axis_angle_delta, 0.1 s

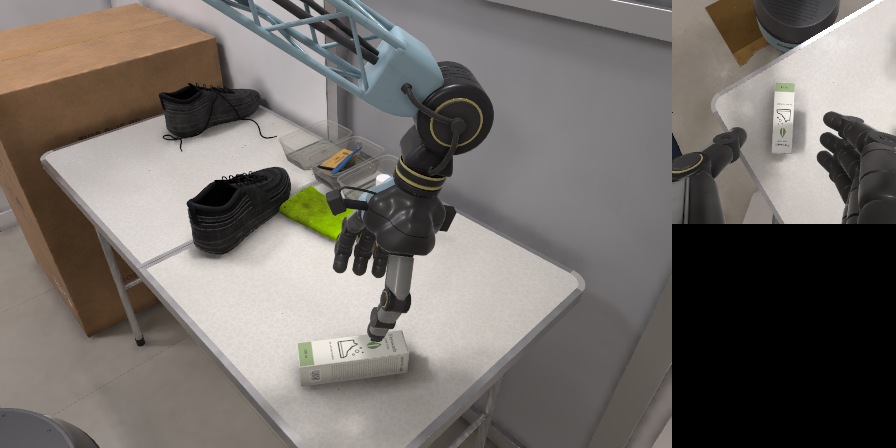R 829 113 159, -29 -6 -95, -20 98 0, 99, tips 0 -62 176, 30 60 178, 0 60 178, -30 60 178. Camera 823 -417 675, -6 80 -60, 100 6 -2

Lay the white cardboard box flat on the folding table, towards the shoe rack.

done
